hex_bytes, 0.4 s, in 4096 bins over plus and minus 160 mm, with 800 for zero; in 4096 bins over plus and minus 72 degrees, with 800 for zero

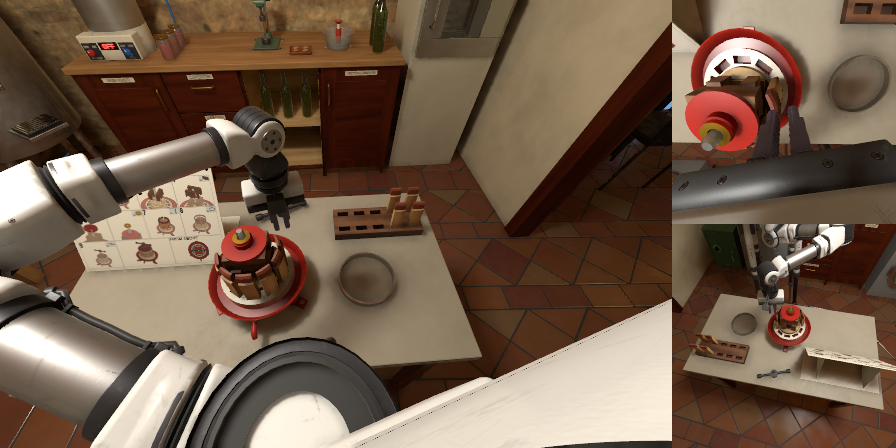R -123 450 370, 0 100 -1, 95 1 31, 13. Base. Camera 694, 0 77 63, 100 0 0

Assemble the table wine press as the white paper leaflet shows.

929CC87F7802805B70A8B800800800
